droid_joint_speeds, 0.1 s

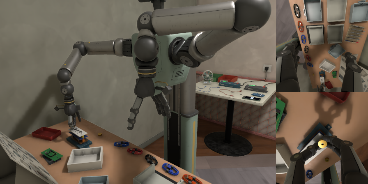R joints 95 55 -120 105 -65 -4 -98, 475 -332 96, -1 -1 -100, -56 -83 1, 17, tips 0 -17 144, 23 11 145, 0 19 147, -23 77 145. L joints 141 61 -126 127 -84 23 -30, 414 323 349, 1 1 -100, 100 0 1, 126, tips 0 76 145, 23 -74 147, 0 -74 147, -23 -74 147. Torso joints 814. Base. Camera 812 806 645, -57 -77 -30, -79 61 -5

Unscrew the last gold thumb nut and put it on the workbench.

[0.14, 0.00, -0.17, 0.02, 0.06, 0.08, -2.19, 0.98, 0.000, 0.000, 0.000, 0.000, 0.000, 0.000, 0.000, 0.000, 0.000, 0.000, 0.000, 0.000, 0.00, 0.00, 0.00, 0.00, 0.00, 0.00, -0.01, 0.00, 0.000, 0.000, 0.000, 0.000, 0.000, 0.000, 0.000, 0.000, 0.000, 0.000, 0.000, 0.000, 0.000, 0.000, 0.000, 0.00]
